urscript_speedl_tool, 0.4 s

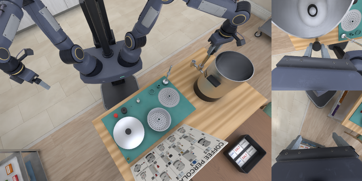R -513 579 304, 0 100 0, 91 0 -41, 110. L 411 603 502, 0 100 0, -95 0 -31, 29. Base. Camera 872, -3 91 40, 100 3 0

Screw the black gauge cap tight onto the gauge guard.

speedl(in_tool([0.000, 0.000, 0.000, 0.00, 0.00, 0.00]), a=5) # right
rq_move(0) # right
speedl(in_tool([-0.001, 0.001, 0.004, 0.00, 0.00, 0.00]), a=5) # left
rq_move(255) # left
set_base([0.000, 0.000, 0.000])
